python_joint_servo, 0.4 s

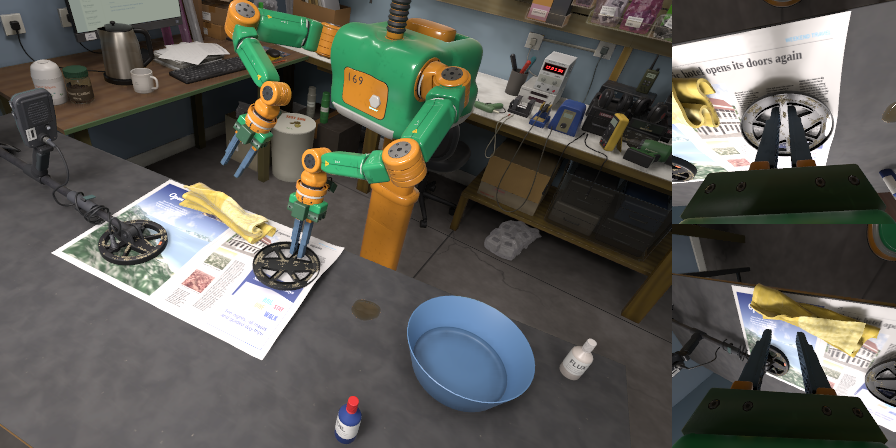R joints 106 32 -127 121 67 -80 76, 369 -195 141, 30 -35 -89, -22 88 -42, 36. L joints 67 18 -104 95 51 -75 102, 365 56 33, 24 6 -97, -25 97 0, 11. Torso joints 880. Camera 898 605 721, -61 -50 -61, -70 71 11
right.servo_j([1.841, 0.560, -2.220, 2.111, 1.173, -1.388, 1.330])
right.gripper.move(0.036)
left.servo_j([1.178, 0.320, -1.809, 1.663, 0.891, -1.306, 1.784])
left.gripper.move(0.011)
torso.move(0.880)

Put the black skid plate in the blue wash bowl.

right.servo_j([1.842, 0.556, -2.218, 2.115, 1.174, -1.392, 1.336])
left.servo_j([1.201, 0.433, -1.810, 1.842, 0.878, -1.359, 1.832])
left.gripper.move(0.006)
